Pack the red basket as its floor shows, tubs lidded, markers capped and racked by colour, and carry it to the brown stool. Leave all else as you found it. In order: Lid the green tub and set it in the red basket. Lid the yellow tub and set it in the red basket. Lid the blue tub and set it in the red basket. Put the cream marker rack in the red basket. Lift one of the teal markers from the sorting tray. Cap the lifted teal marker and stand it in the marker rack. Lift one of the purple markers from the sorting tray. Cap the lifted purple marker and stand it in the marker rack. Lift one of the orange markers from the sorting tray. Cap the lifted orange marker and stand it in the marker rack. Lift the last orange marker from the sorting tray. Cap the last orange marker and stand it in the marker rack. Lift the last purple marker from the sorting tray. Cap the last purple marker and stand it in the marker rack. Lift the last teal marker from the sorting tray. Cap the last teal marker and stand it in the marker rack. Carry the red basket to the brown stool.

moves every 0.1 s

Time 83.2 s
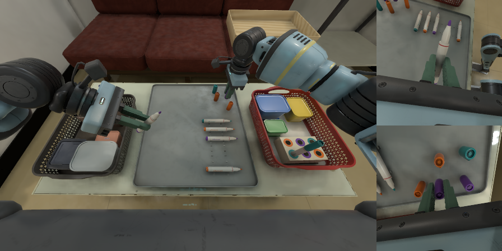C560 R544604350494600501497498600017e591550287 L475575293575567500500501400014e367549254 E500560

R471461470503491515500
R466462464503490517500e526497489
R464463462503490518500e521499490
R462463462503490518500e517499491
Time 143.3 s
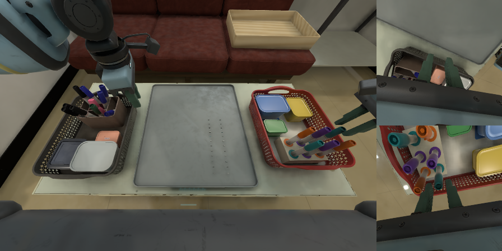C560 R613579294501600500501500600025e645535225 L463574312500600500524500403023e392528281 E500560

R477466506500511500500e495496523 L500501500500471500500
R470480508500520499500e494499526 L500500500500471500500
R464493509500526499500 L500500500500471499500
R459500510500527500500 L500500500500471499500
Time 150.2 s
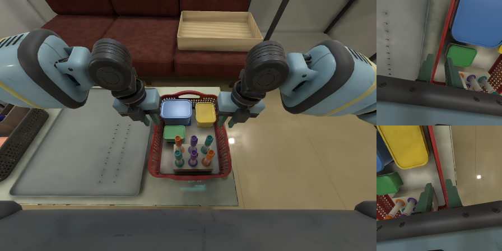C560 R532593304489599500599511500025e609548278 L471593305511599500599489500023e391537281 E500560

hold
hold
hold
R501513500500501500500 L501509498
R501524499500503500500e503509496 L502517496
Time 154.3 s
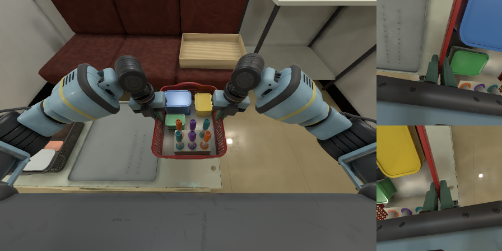C560 R532608321487599501599513498006e601574279 L472609319514599501599487499006e398569282 E500560

Re492497496 Le509499496
R501499500500502497500
hold
hold
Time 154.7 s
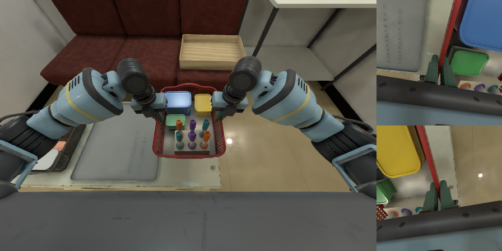C560 R532610321487599501599513498007e600576278 L472611320513599501599487498006e400572280 E500560

hold
hold
E500491
E500468
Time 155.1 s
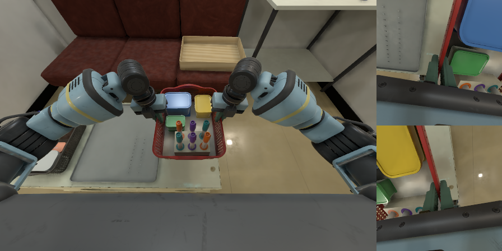C559 R532610321487599501599513498007e600576278 L472611319513599501599487498006e400572280 E500559

E500436
E500410
E500402
E500415
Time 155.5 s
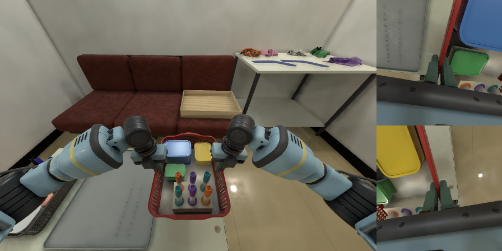C538 R532617317487599501599513498007e600583274 L472618315513599501599487499006e400579276 E500538

E500445
hold
hold
hold
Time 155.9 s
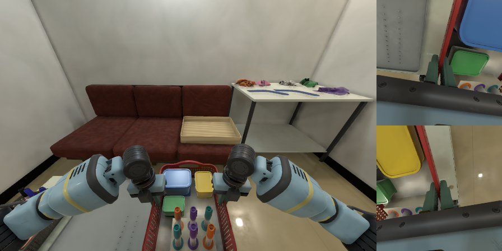C530 R532620316487599501599513498007e600586273 L472621314513599501599487499006e400582275 E500530

L499499499499500502500
hold
hold
R501499500500501497500 B499500501
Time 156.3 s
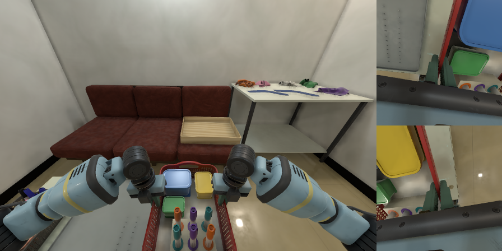C530 R532620316487599500599513498007e600586273 L472621314513599501599487499006e399582275 E500530

B491501506
B476501516
L499498498 B460502527
B451502533
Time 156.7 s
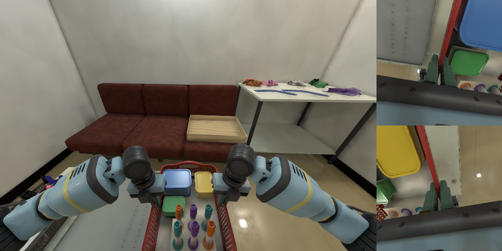C530 R532620316488599500599512498007e601586274 L472621314514599500599486499006e401582279 E500530

B449502534
R501500501500502497500 B455502530
B467502522
B484501511
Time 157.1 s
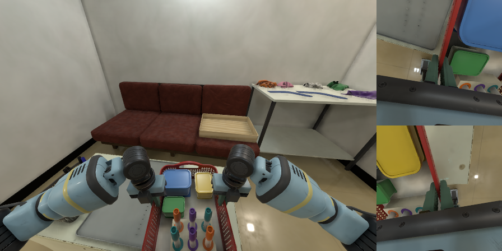C530 R532620316488599501599512498007e600586274 L472621315514599501599486499006e400583277 E500530

B497500504
B502501505
B502504511
R500498499500501497500 B500506518
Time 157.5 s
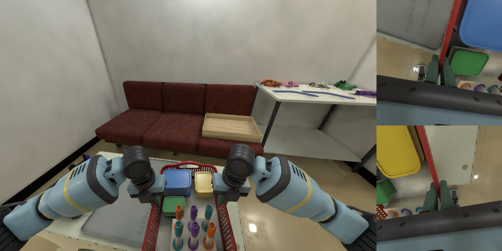C530 R532620316488599500599512498007e600586272 L472621314514599500599486499006e400582275 E500530

B499508524
B498509529
B498511534
B498512539
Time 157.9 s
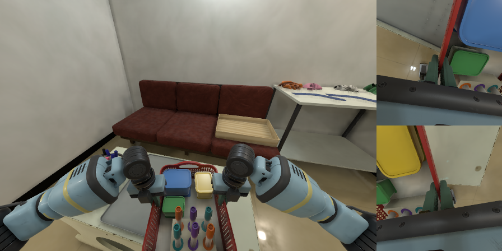C530 R532620316488599500599512498007e601586272 L472621314514599500599486499006e401582276 E500530

B498514544
B497516548
B497517553
B497518557
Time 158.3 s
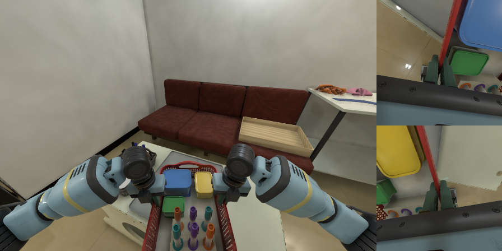C530 R532620316488599500599512498007e602586271 L472621314514599500599486499006e403582277 E500530

B497519562
B496520565
B496522569
B496523572
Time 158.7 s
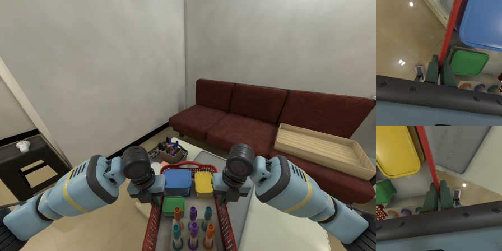C530 R532620316488599500599512498007e603586270 L472621314514599500599486499006e403582278 E500530

B496523575
B496524577
B496525579
B495526581
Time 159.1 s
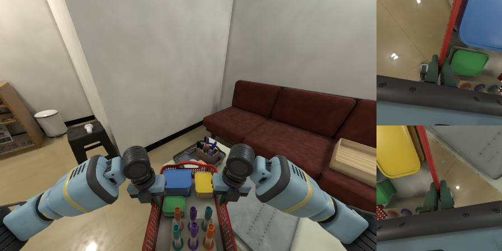C530 R532620316488599500599512498007e604586270 L472621314514599500599486499006e404582278 E500530

B495526583
B495526583
R501499500 B495526584
B495527584
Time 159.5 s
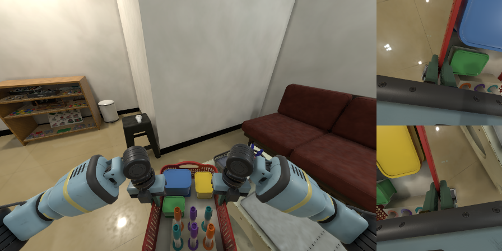C530 R532620316488599500599512498007e604586270 L472621314514599500599486499006e404582278 E500530

B495527584
B495526584
B495526583
B495526582
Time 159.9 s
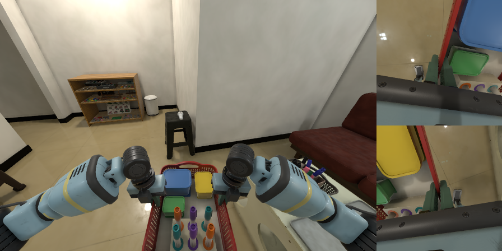C530 R532620316488599500599512498007e599586273 L472621314514599500599486499006e399582275 E500530

B495525580
B495524578
B496524576
B496523573
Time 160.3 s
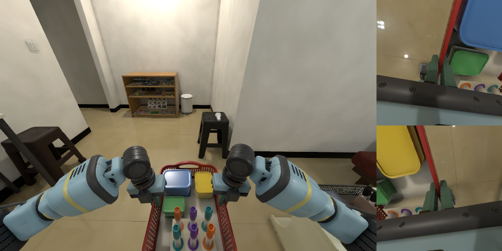C530 R532620316488599500599512498007e603586270 L472621314514599500599486499006e403582278 E500530

B496522570
B497521567
B497520563
B497519559
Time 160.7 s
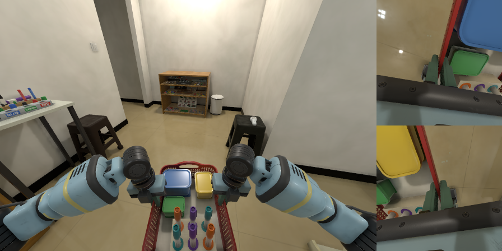C530 R532620316488599500599512498007e599586273 L472621314514599500599486499006e400582275 E500530

B497517555
B497516551
B498514546
B498513541
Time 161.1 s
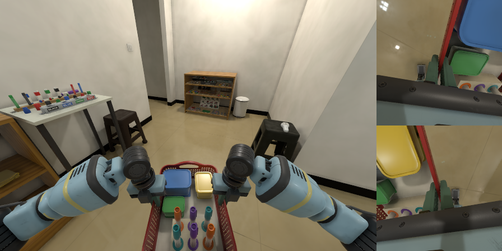C530 R532620316488599500599512498007e602586272 L472621314514599500599486499006e402582276 E500530

B498512536
B499510531
B499508526
B499506520
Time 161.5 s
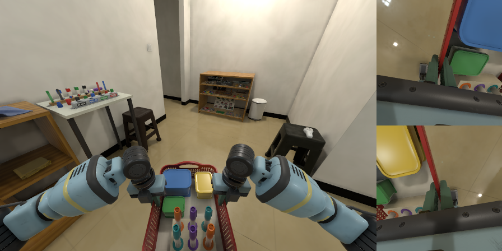C530 R532620316488599500599512498007e600586272 L472621314514599500599486499006e401582276 E500530

B500504514
B500503509
hold
hold
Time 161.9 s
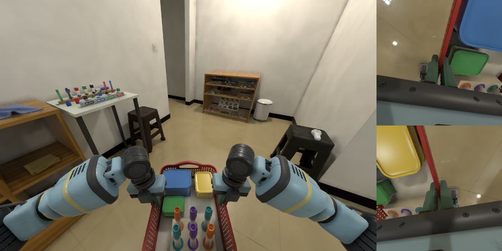C530 R532620316488599500599512498007e599586273 L472621314514599500599486499006e400582275 E500530

hold
hold
R500499500499502497500
hold
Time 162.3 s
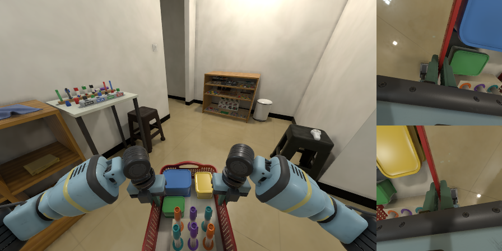C530 R532620316489599500599511498007e599586273 L472621314514599500599486499006e400582275 E500530

hold
hold
R500499500499501498500 L500499500500500500500 B501500500
B503499500
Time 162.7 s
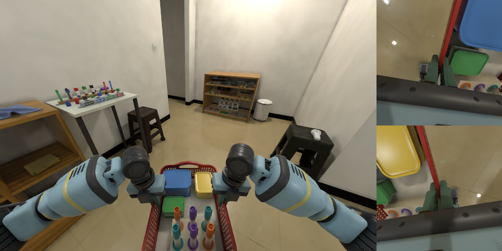C530 R532620316488599500599512498007e599586273 L472621314515599500599485499006e399583275 E500530

B507498500
B511497501
B515497501
B519496501
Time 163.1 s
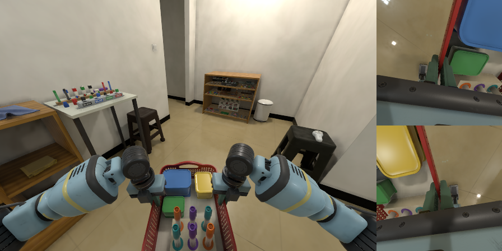C530 R532620316488599500599512498007e599586273 L472621314515599500599485499006e399583274 E500530

B523495501
B526494501
B529493501
B533493502
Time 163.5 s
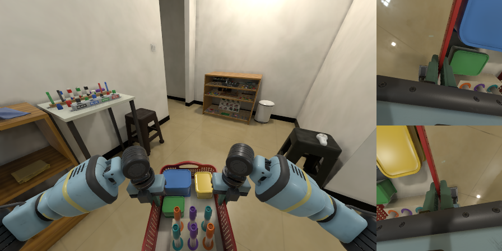C530 R532620316488599500599512498007e599586274 L472621314515599500599485499006e399583275 E500530

B536492502
B539491502
B543490502
B546490502
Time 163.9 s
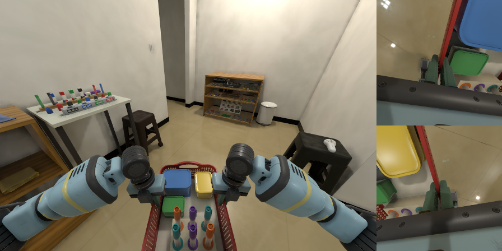C530 R532620316488599500599512498007e599586274 L472621314515599500599485499006e399583275 E500530

B548489502
B551488502
B554488503
B557487503
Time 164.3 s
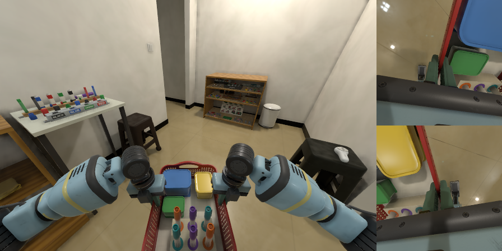C530 R532620316488599500599512498007e598586270 L472621314515599500599485499006e399583272 E500530

B559487503
B561486503
B563486503
B564486503
